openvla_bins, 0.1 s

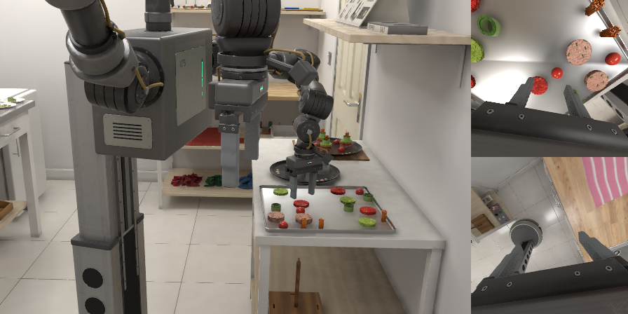R 9 9 693, -2 95 30, -25 29 -92, 110. L 210 112 1557, -2 95 30, -86 14 -50, 60. Base. Camera 1521, 2 -95 -30

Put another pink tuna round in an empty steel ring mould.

128 128 128 128 128 128 255 127 133 116 128 128 128 140 128 128 128
